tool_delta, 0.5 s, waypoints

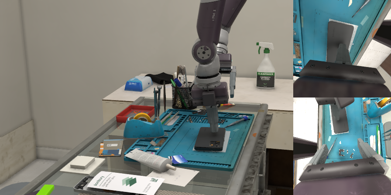R 195 385 1446, -12 80 -59, -98 0 20, 94. L 175 446 1299, 12 99 4, 97 -11 -21, 0. Base. Camera 486, -1 26 96, 100 3 0

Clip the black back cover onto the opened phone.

R500500500 L438507422508494547552 B500500500
